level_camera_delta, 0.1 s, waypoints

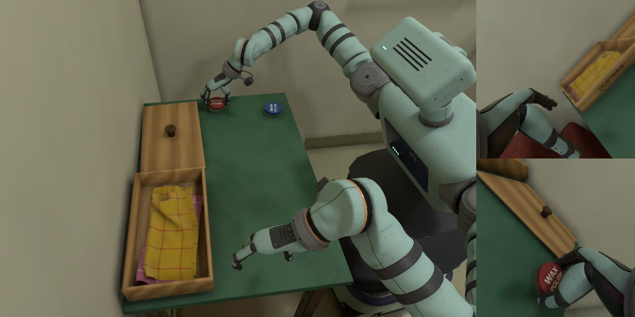R -71 699 870, 0 100 0, -99 0 -13, 51, tips 13 10 105, 18 75 107, 3 71 105. L 46 548 246, -9 100 -1, 99 9 13, 78, tips 13 7 104, 18 -83 106, 3 -85 105. Base. Camera 723, 0 75 66, 100 0 0

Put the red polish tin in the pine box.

R490470450500500500486t498509499i500500500m501491498 L500500499500500502501t500500500i500498499m500500500 B500501500
